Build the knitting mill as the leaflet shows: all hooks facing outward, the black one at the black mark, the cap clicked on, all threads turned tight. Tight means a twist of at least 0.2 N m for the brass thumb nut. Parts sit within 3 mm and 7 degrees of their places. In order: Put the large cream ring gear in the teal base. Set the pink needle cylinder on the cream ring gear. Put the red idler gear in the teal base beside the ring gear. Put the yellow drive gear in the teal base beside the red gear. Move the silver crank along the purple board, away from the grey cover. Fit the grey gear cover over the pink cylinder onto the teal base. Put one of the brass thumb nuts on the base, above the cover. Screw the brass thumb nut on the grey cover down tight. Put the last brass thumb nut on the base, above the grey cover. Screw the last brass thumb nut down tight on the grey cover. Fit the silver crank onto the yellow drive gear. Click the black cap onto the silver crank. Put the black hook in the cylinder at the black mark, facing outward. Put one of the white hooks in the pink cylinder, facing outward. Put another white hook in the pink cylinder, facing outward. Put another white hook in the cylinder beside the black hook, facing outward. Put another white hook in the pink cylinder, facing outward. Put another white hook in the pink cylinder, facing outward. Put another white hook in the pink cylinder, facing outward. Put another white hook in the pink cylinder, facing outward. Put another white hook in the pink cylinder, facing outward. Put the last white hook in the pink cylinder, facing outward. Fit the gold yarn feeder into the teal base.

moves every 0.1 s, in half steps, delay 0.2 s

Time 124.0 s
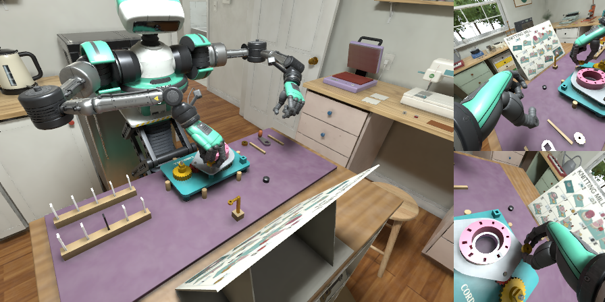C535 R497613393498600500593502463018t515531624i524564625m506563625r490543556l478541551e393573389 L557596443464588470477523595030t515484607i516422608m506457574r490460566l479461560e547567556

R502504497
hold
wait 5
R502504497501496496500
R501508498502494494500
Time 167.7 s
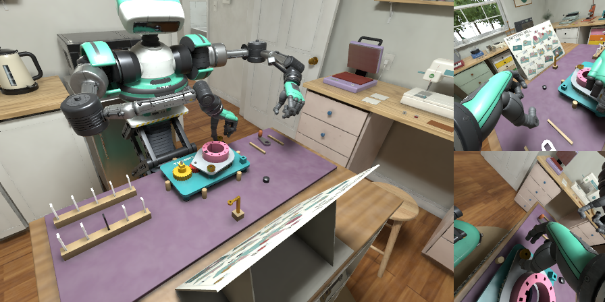C535 R505617439498600499569503573048t514514625i524577625m506577625r490540566l478539560e414579393 L557596443464588470477523595030t515484607i516422608m506457574r490460566l479461560e547567556

R516502530t502506499
R526502523t501509499
R534502511t499512499
R536502493t496511499
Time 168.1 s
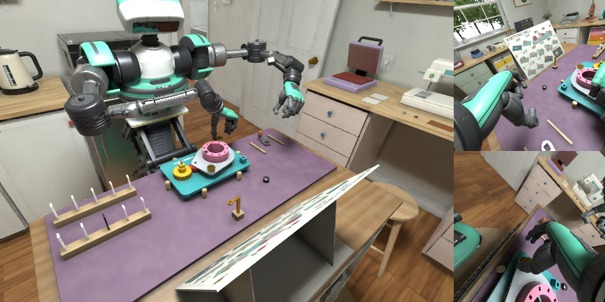C535 R506618445498600499569503573052t518510625i524577625m506577625r490540566l478539560e417580394 L557596443464588470477523595030t515484607i516422608m506457574r490460566l479461560e547567555

R532502478t494507499
R519504469t493502500
R504502466t496499500
R491502467t496495501
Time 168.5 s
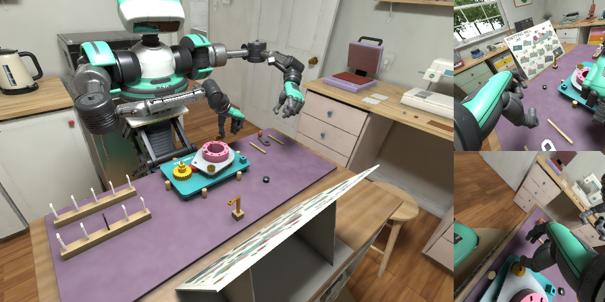C535 R512618444498600499569503573038t516524623i524577625m506577625r490540566l478539560e422580396 L557596443464588470477523595030t515484607i516422608m506457574r490460566l479461560e547567556

R480502472t499493501e464488485
R472504484t501490502e461486483
R470504498t503488502
R474504514t507488502
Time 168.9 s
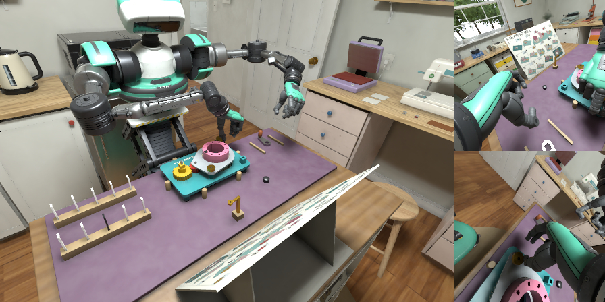C535 R509617439498600498569502573036t509526623i524577625m506577625r490540566l478539560e419580395 L558596443464588470477523595030t515484607i516422608m506457574r490460566l479461560e547567556

R483502525t510493501
R499502530t510498500
R513504531t507503500
R527504521t503504500
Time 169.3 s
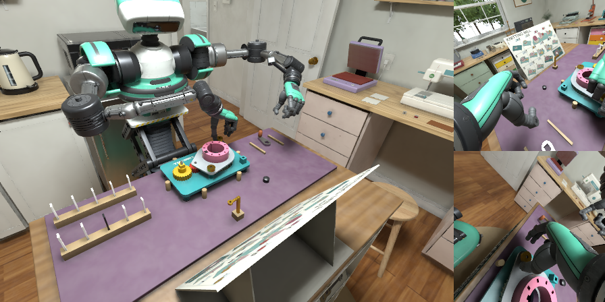C535 R505618441498600499569502573051t514510625i524577625m506577625r490540566l478539560e415580393 L557596442464588470477523595030t515484607i516422608m506457574r490460566l479461560e547567555

R532504510t500506500
R532502495t498507499
R530502482t494508499
R522502471t492507499
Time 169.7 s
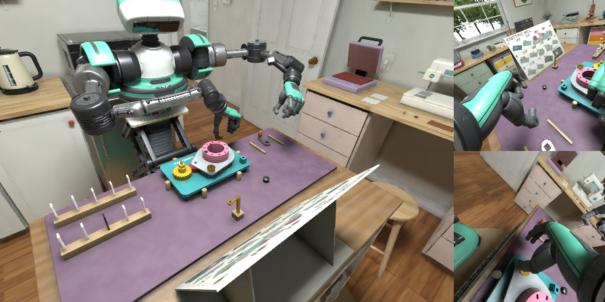C535 R509618446498600499569503573051t523511625i524577625m506577625r490540566l478539560e419580395 L557596443464588470477523595030t515484607i516422608m506457574r490460566l479461560e547567556

R510504464t490502500
R494506462t489497501
R480506465t490493501
R471506478t492487502
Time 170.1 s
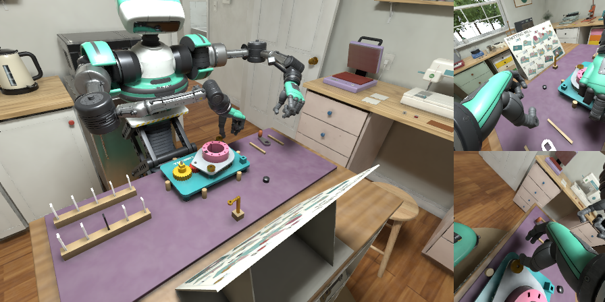C535 R512617442498600499569502572035t519527623i524577625m506577625r490540566l478539560e421580396 L558596443464588470477523595030t515484607i516422608m506457574r490460566l479461560e547567556

R468506493500498500500t498483502e460488484
R472506510t503484502
R481504521t508489501
R497504529t509495501
